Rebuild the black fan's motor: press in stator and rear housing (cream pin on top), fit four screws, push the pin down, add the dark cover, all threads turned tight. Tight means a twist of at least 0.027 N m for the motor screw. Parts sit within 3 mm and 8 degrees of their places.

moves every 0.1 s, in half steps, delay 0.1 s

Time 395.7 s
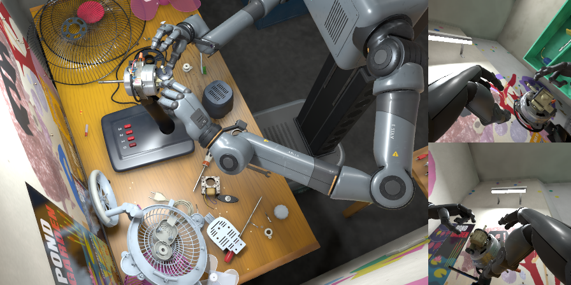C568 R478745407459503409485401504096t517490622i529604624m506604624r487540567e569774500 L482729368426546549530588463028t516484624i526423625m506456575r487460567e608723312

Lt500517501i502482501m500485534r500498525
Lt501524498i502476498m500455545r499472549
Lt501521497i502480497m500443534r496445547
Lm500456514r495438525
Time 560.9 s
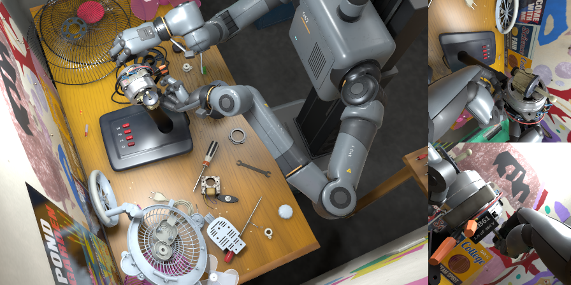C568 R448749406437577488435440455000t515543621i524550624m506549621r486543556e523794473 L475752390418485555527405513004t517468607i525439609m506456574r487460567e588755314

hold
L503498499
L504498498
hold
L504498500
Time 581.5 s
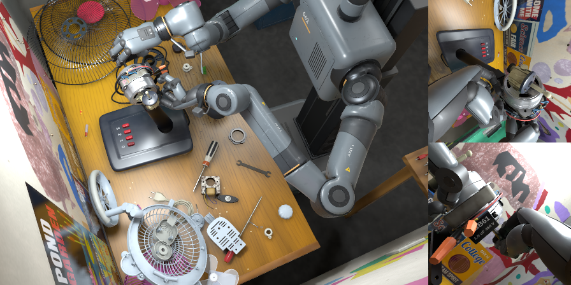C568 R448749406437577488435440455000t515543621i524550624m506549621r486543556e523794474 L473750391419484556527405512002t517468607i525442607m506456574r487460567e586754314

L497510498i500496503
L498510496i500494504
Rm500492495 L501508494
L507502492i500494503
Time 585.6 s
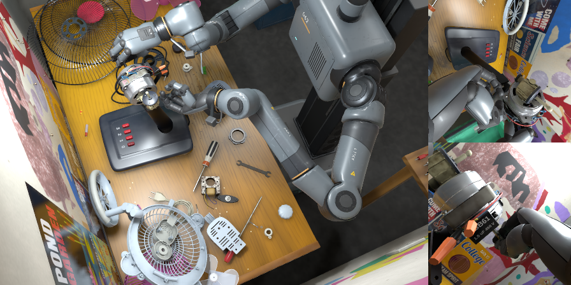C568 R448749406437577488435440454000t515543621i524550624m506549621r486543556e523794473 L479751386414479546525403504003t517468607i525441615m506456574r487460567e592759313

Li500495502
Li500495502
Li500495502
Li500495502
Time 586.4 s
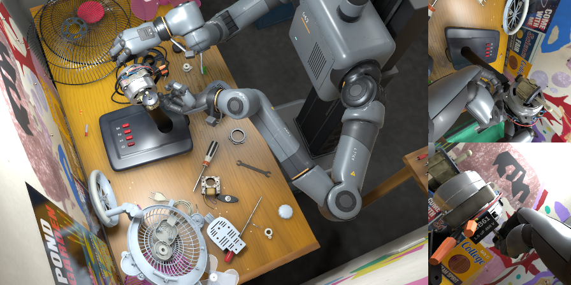C568 R448749406437577488435440454000t515543621i524550624m506549621r486543556e523794473 L479751386414479546525403504007t517468607i525434619m506456574r487460567e592759313

Li500503500
Li500502501
hold
Li500500501
Li500499501
Li500498501
Li500498501
Li500498501
hold
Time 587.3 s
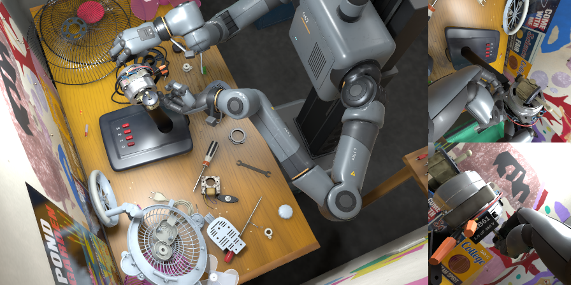C568 R448749406437577488435440454000t515543621i524550624m506549621r486543556e523794473 L479751386414479546525403504007t517468607i525433622m506456574r487460567e592759313

Li500499501
L502498501i500499501
L499490509i500498501
L496482514502502501500i500498501
L497486512i500498501
L500494504i500498501
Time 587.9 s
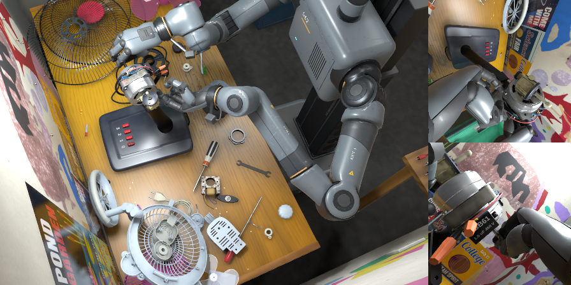C568 R448749406437577488435440454000t515543621i524550624m506549621r486543556e523794473 L478749388414478546526403503008t517468607i526431624m506456574r487460567e590759313

L502498501499500502500i500498501
Li500497501
Li500496501
L500498500i500495501
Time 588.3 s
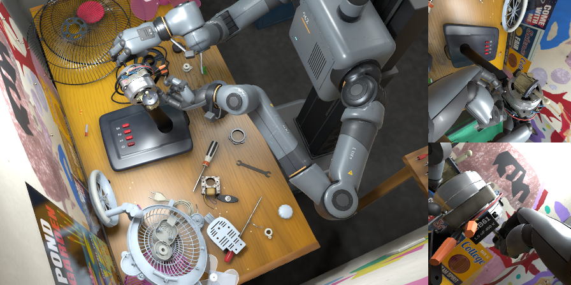C568 R448749406437577489435440455000t515543621i524550624m506549621r486543556e523794473 L478749389414478546526404503009t517468607i526430624m506456574r487460567e590759314

L498496499i500494501
L495494497
L495498497
L496502500i500499500
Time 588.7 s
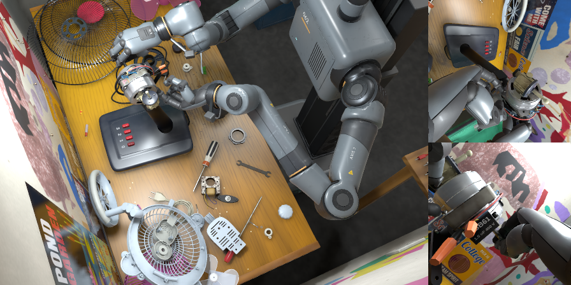C568 R448749406437577488435440455000t515543621i524550624m506549621r486543556e523794473 L477748388414478546526403503011t517468607i526425625m506456574r487460567e589758314

L499504502
L498502499
L498502499
L498502499i500499500
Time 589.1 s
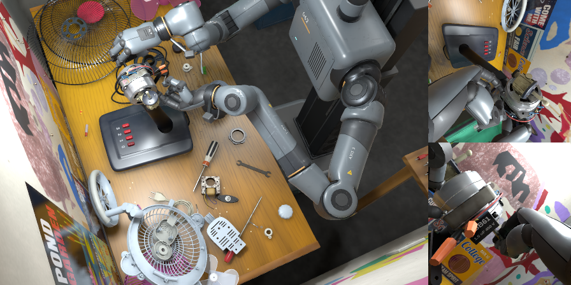C568 R448749406437577488435440455000t515543621i524550624m506549621r486543556e523794473 L477749388414478546526404503011t517468607i526425625m506456574r487460567e589759314

L497502498i500498500
L498502496
L500504496
L508508495
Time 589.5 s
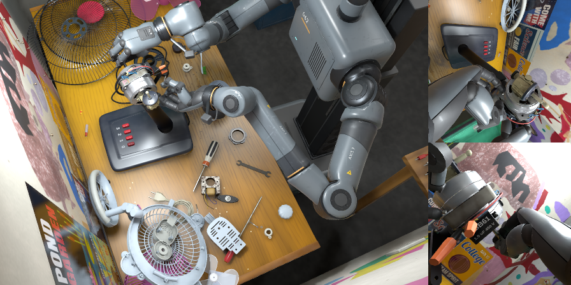C568 R448749406437577488435440454000t515543621i524550624m506549621r486543556e523794473 L476750388414478546526404503012t517468607i526424625m506456574r487460567e589759314

L514504499
L518498504
L514496504
hold
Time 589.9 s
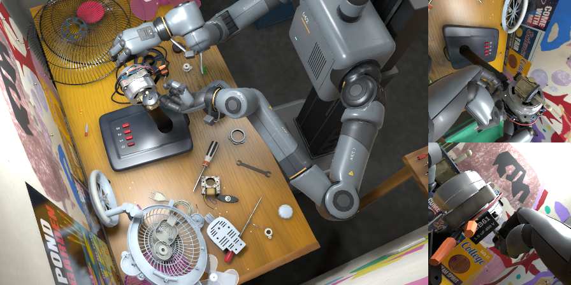C568 R448749406437577488435440454000t515543621i524550624m506549621r486543556e523794473 L478751388414478546526404503012t517468607i526423625m506456574r487460567e591759313

hold
hold
L503490502
L502480504
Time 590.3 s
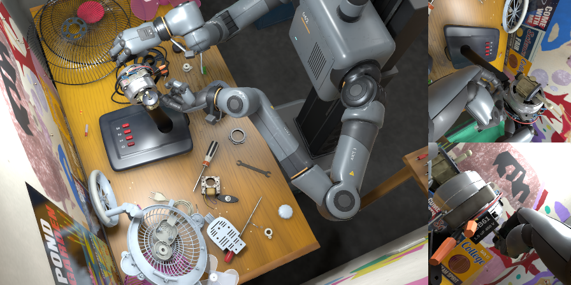C568 R448749406437577488435440454000t515543621i524550624m506549621r486543556e523794473 L478750388414478546526404503012t517468607i526423625m506456574r487460567e591759313

L499482506
L494490506
L493498503
L493500500i500499500
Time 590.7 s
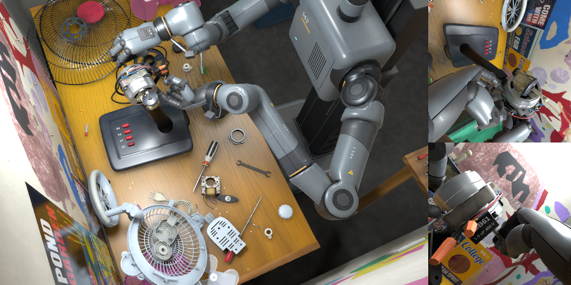C568 R448749406437577489435440455000t515543621i524550624m506549621r486543556e523794473 L478748389414478546526403503012t517468607i526423625m506456574r487460567e589758314

L494502499
L494502499i500499500
L494504499
L496504500
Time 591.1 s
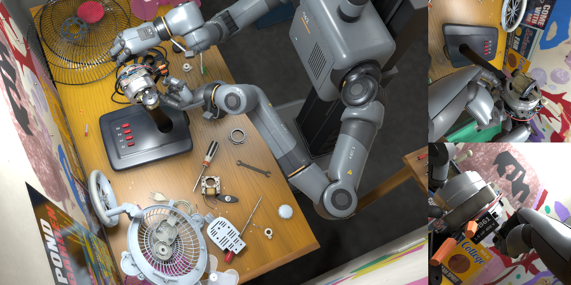C568 R448749406437577489435440455000t515543621i524550624m506549621r486543556e523794473 L476749388414479546526403504012t517468607i526423625m506456574r487460567e589758314

L498504499
L498506499
L507508497
L515506495
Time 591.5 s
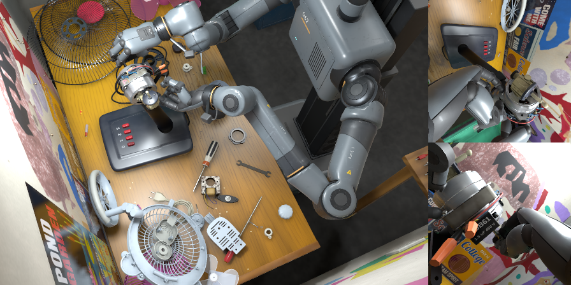C568 R448749406437577488435440454000t515543621i524550624m506549621r486543556e523794473 L476750388414478546526404503012t517468607i526423625m506456574r487460567e589759314

L518498497
L519494500
hold
hold
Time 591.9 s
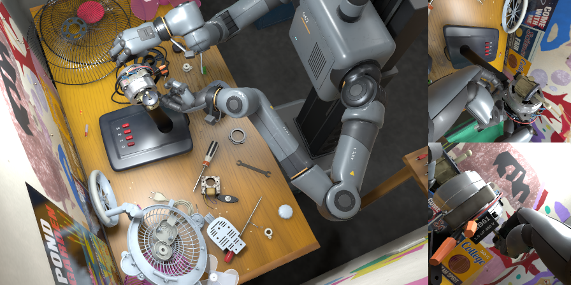C568 R448749406437577488435440454000t515543621i524550624m506549621r486543556e523794473 L479750387414478546526404503012t517468607i526423625m506456574r487460567e592758313

L502498501
hold
L502496501
L502484504
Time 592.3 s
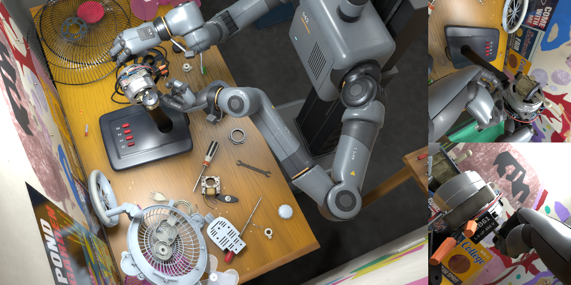C568 R448749406437577488435440454000t515543621i524550624m506549621r486543556e523794473 L479750388414478546526404503012t517468607i526423625m506456574r487460567e591758313

L503474507
L499478509
L493488508
L493496503
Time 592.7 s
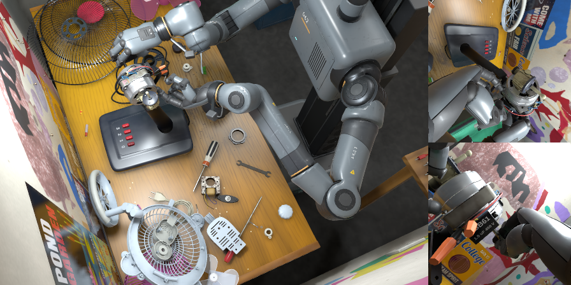C568 R448749406437577488435440454000t515543621i524550624m506549621r486543556e523794473 L478746389414478546526404503012t517468607i526423625m506456574r487460567e589756313

L496500500
L495504497
L495504497
L495506497i500498501
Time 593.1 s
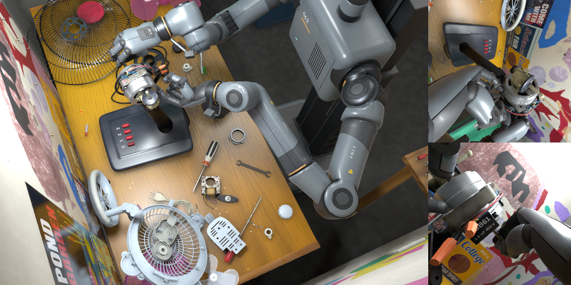C568 R448749406437577489435440455000t515543621i524550624m506549621r486543556e523794473 L477746389414478546526404503010t517468607i526426624m506456574r487460567e589757313

L495506497
L493506496
L493508496
L493508496
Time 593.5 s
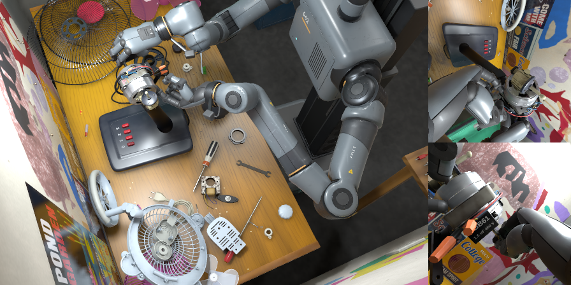C568 R448749406437577488435439455000t515543621i524550624m506549621r486543556e523794473 L477747389414478546526404503009t517468607i526429624m506456574r487460567e589757314

L495508497i500496500
L501510494
L509512494
L515506495
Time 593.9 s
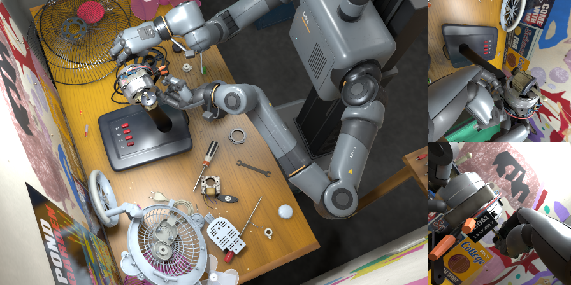C568 R448749406437577488435439455000t515543621i524550624m506549621r486543556e523794473 L477748388414478546526404503008t517468607i526430624m506456574r487460567e590758313

L515496498
L512494500
hold
hold
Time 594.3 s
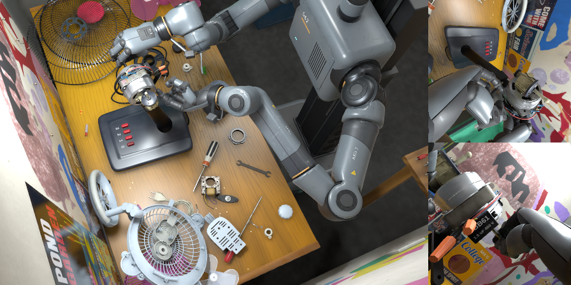C568 R448748406437577488435440455000t515544621i524550624m506549621r486543556e523794473 L479748388414478546526404503011t517468607i526426624m506456574r487460567e592757313

hold
L499502497i501490492
L495506497i501496485
L491508495499502502500i500500486
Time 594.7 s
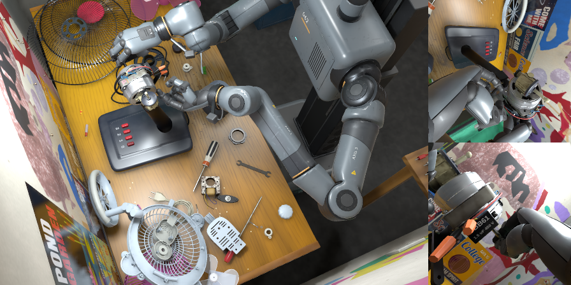C568 R448748406437577488435440455000t515544621i524550624m506549621r486543556e523794473 L479749387414478546526404503013t517468607i527422620m506456574r487460567e591757313

L490508494i500507493
L490508494499502502500i499510498
L491510495499502502500t501501501i499512500
L491510495499502502500t501502501i499511500
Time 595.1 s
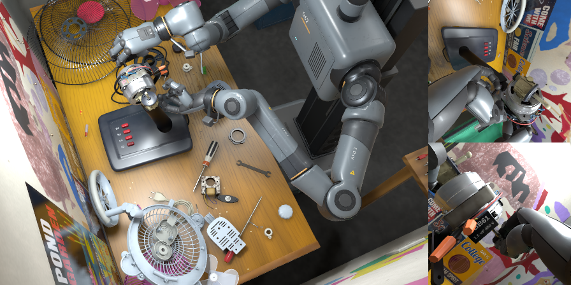C568 R448748406437577488435440454000t515544621i524550624m506549621r486543556e523794473 L476751386415478548527404504008t517468607i526430609m506456574r487460567e591758313

L491508495499502502500t500502500i499505500
L491506495t500501500i500503500
L493506496t500499500
L495506497499500502500t500499499i499504498r500500499
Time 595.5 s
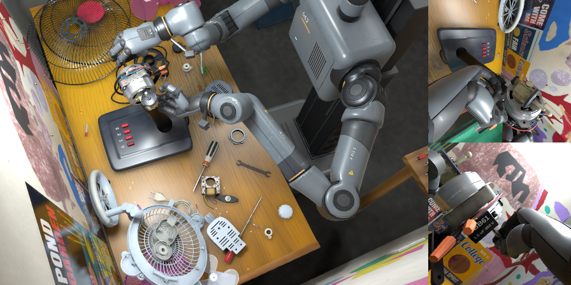C568 R448748406437577488435440454000t515544621i524550624m506549621r486543556e523794473 L474753386416477549528404504006t517470608i525438609m506456574r487460567e590759313

L497504498t500499500i500501500r500499500
L496502502t500499500i500499500r500500501
L495500509r500500501
L494498510e487512506
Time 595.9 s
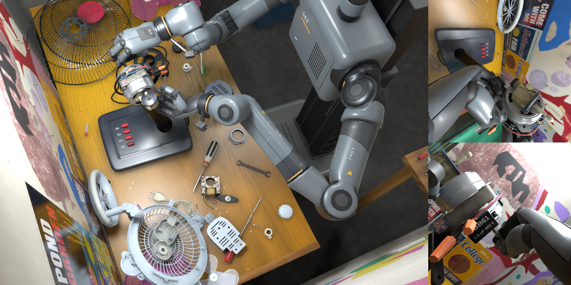C568 R448748406437577488435440454000t515544621i524550624m506549621r486543556e523794473 L473754386416477549529404504004t518469608i525439609m506456574r487460567e589760314

L495498511
L495500511
L497500510
hold
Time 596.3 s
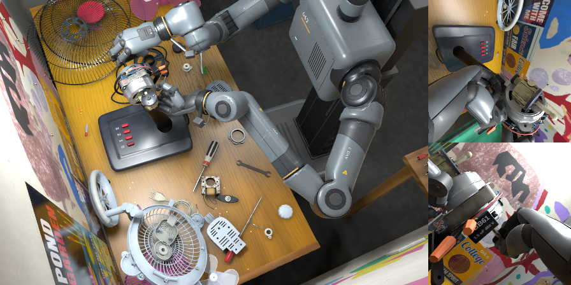C568 R448749406437577488435440455000t515544621i524550624m506549621r486543556e523794473 L471754388416477549529404504004t518468608i525439609m506456574r487460567e586762315

L501498503
L502498501
hold
L503498499499502497500t500497500i500502500
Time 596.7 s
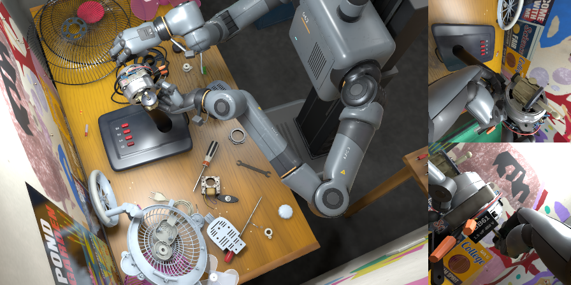C568 R448749406437577488435440454000t515544621i524550624m506549621r486543556e523794473 L471754389416477549529404504004t518468608i525439609m506456574r487460567e586762316

L500498500500512484500t500495500i500505500
L499496502502520471500
L499496502498518476500t500497500i500505500
L501496503496512488500t500502500i500505500
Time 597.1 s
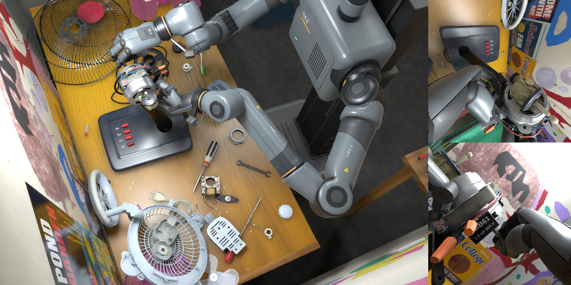C568 R448749406437577489435440455000t515544621i524550624m506549621r486543556e523794473 L471754389418488556516401502000t518464607i525443609m506456574r487460567e585752314

L500498500498506496500i500505500
Lt500501500i500501500r500500499
Lt500496499i500502498m500500499r500500498
L500496500499500502500i500503498m500500498r500500497
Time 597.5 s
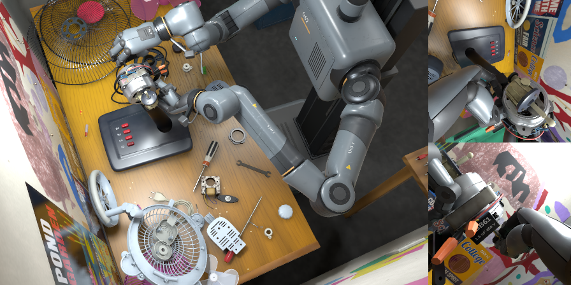C568 R448749406437577488435440454000t515544621i524550624m506549621r486543556e523794473 L471754389420491560513401503000t517465607i524447609m506456574r487460567e585750314

L500500500491502515500
L500502500482502529500t501496499i500504498m500500498r500500498
L500502500479502534500t501495498i499505497m500500498r500500498
L498502499480502537500t501494498i499506497m500500497
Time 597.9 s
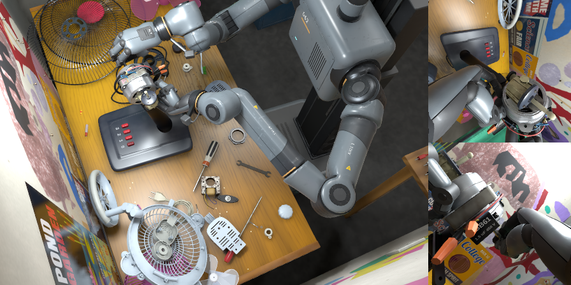C568 R448749406437577488435440454000t515544621i524550624m506549621r486543556e523794473 L470754389423485562527404511000t517464607i525447609m506456572r487460564e586754314

L498502499480502537500r500499498e509522501
L498500499480500537500t501493497i499507496e510514499
L497500498478500536500t501492497m500500499e506520501
L497500498479502534500t501491496i499508496r500500499e505528503
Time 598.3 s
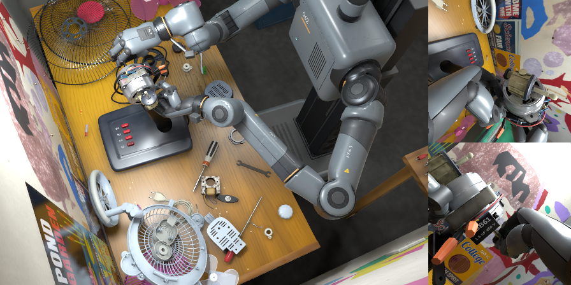C568 R448749406437577488435440454000t515544621i524550624m506549621r486543556e523794473 L470754389429475566551418524000t517464607i524447609m506456569r487459562e589759314

L498498499486502522500
Lt501490495i499509495m500500499r500500499
L500496500t501489494i499509494
Lt502488494i499510494m500500498r500500499
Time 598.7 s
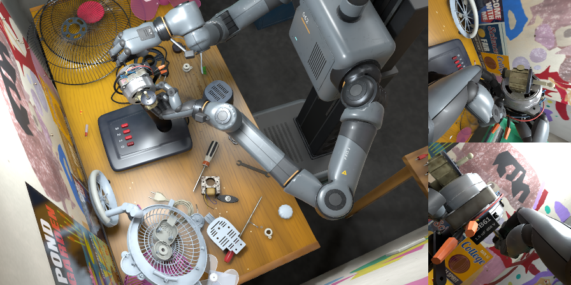C568 R448749406437577489435440454000t515544621i524550624m506549621r486543556e523794473 L470755389433471568562427529000t517464608i524447609m506456568r487459561e589762314

Lt501490495i499508495m500500499
L500496500499500502500t501497499i500503499
Lt500501500i500499500m500500501r500500501
Lt500502500
L501494498504500498500t500503500i500497500
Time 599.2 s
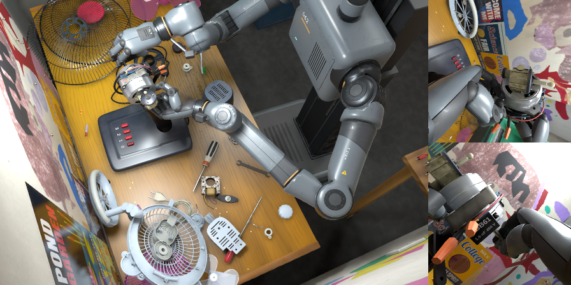C568 R448749406437577488435440454000t515544621i524550624m506549621r486543556e523794473 L470755389433471569562427530000t518464608i524447608m506456568r487459560e589763315

L503494499520494482500t500503500i500497500
L506494501539488463500t500506500i501492501m500500501r500500501
L508496502547486454500i501492501m500500504r500501503
L507498504544486454500t500502500i501493501m500500505r500501504
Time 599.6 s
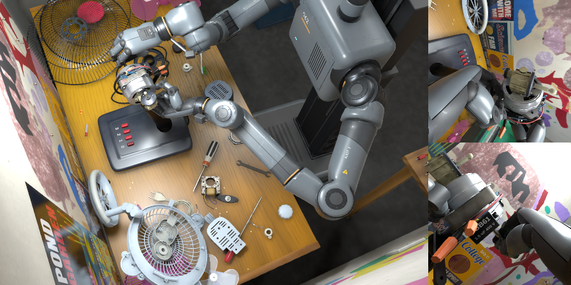C568 R448749406437577488435440454000t515544621i524550624m506549621r486543556e523794473 L471754389425471559547413517004t517469608i525441609m506456569r487459561e588756314

L505498503526490469500t500499500i500498500m500500504r500501504
Lt500498500i500501500m500500503
L503500499501500498500
Lr500500501
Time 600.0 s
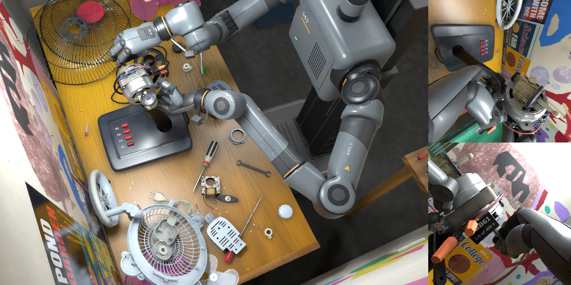C568 R448749406437577488435440455000t515544621i524550624m506549621r486543556e523794473 L471754389417477550529404505005t518469608i525438609m506457574r487460566e587753314

L501498498501502498500t500498500i500503500
L498498499501510482500t500496500i500505500
L498496499503516469500i500505500
L500494500498516476500t500496500i500505500
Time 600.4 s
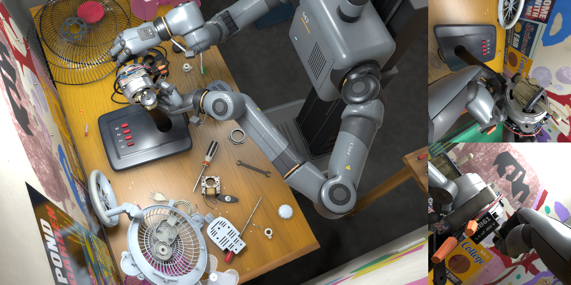C568 R448749406437577489435440454000t515544621i524549624m506549621r486543556e523794473 L470754389417484554521402503000t517466608i525442609m506456575r487460567e586744313

L502496501496512488500i500505500
Lt500497501i500505500
L500500500498502499500t500502500i500501499
L500498500500502500500t501495497i500505496m500500499r500500499
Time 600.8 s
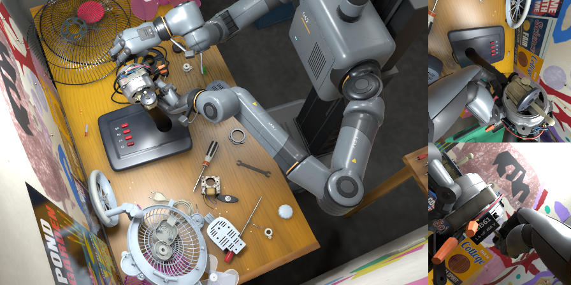C568 R448749406437577489435440455000t515544621i524549624m506549621r486543556e523794473 L471754389420491560513401503000t517464608i524447610m506456575r487460567e586740314

L500498500499500502500t502489493i499511492m500500497r500500497
L500500500491500515500t503484491i499514490
L500502500482502529500m500500497r500500497
L500502500481502535500t504484492i499515490m500500497r500500497
